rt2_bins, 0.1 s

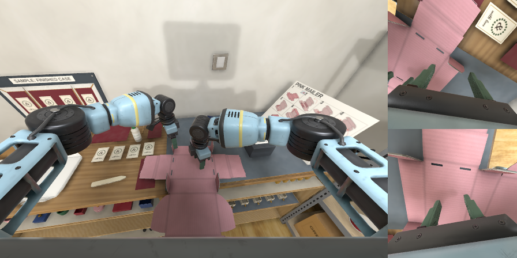R 460 -24 72, 0 1 -100, -93 -37 -1, 54. L 564 109 102, -4 -6 -100, 91 41 -6, 80. Base. Head 0 41. Camera 106 0 584, 75 0 -66, 0 -100 0

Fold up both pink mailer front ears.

0 126 128 125 128 128 165 36 128 129 124 131 126 106 70 128 128 128 128 128
